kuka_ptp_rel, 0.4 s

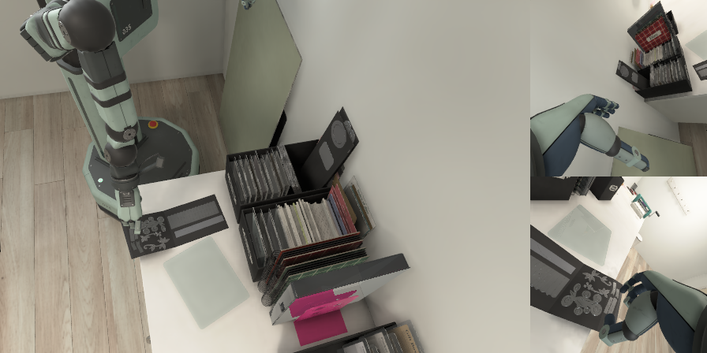R joints 135 11 -17 125 15 21 35, 421 -407 71, -1 3 -100, 61 -79 -3, 27, tips 13 12 90, 13 66 91, 5 37 63, -8 34 55. L joints 170 22 68 115 69 -34 1, 378 78 424, 0 0 -100, -100 0 0, 81, tips 13 10 103, 18 -89 104, 3 -89 105, -11 -90 102. Torso joints 717. Camera 797 -655 1031, -15 48 -86, 87 48 12

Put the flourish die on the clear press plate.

R: PTP_REL {A1 -4.06, A2 2.38, A3 0.01, A4 -2.01, A5 -7.14, A6 6.80, A7 -14.45}
R: GRIP(26.8)
L: PTP_REL {A1 0.03, A2 0.05, A3 0.01, A4 0.06, A5 0.01, A6 0.00, A7 0.01}
